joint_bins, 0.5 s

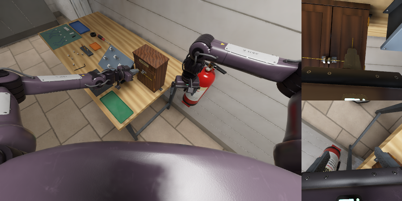R joints 87 37 -94 95 -84 -3 148, 487 -155 138, 0 0 -100, 0 100 0, 110. L joints 78 50 -117 88 11 1 82, 652 133 131, 68 -61 -41, 67 75 0, 0. Torso joints 789. Base. Camera 123 5 663, 50 3 -87, 6 -100 0

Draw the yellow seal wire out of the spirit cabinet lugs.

128 128 128 128 128 128 128 255 125 123 135 91 124 160 134 1 128 128 128 128
